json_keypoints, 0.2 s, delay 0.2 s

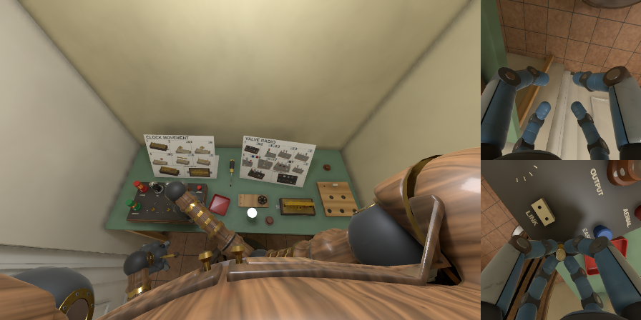R 381 191 113, -1 0 -100, 7 -100 0, 22, tips 0 -21 179, 20 0 178, 0 21 179, -21 0 178. L 213 392 35, 15 16 -98, -72 -66 -22, 59, tips 0 40 179, 39 0 179, 0 -39 179, -39 0 179. Base. Camera 100 -10 992, 53 -10 -84, -19 -98 0
{"right": {"points": [381.8, 191.4, 232.7, 379.5, 212.3, 112.7, 382.5, 170.1, 112.7], "thumb": [0.0, -20.9, 178.6], "index": [20.4, 0.1, 178.3], "middle": [-0.1, 21.1, 178.6], "ring": [-20.9, -0.3, 178.2]}, "left": {"points": [195.5, 372.9, 151.7, 184.7, 365.6, 25.9, 242.0, 417.9, 43.1], "thumb": [0.0, 39.8, 179.0], "index": [39.3, 0.0, 178.7], "middle": [0.0, -39.3, 179.0], "ring": [-39.3, 0.0, 179.0]}, "base": [0.0, 0.0, 0.000]}

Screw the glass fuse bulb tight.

{"right": {"points": [382.0, 191.7, 233.2, 373.4, 211.2, 113.2, 389.1, 171.2, 113.2], "thumb": [0.0, -20.6, 178.8], "index": [20.4, 0.1, 178.4], "middle": [-0.1, 21.4, 178.5], "ring": [-21.3, -0.3, 179.3]}, "left": {"points": [195.5, 373.0, 151.7, 184.5, 365.6, 25.9, 242.1, 418.1, 43.1], "thumb": [0.0, 39.9, 179.0], "index": [39.7, 0.0, 179.2], "middle": [0.0, -39.6, 179.1], "ring": [-39.7, 0.0, 179.1]}, "base": [-0.1, 0.0, 0.000]}
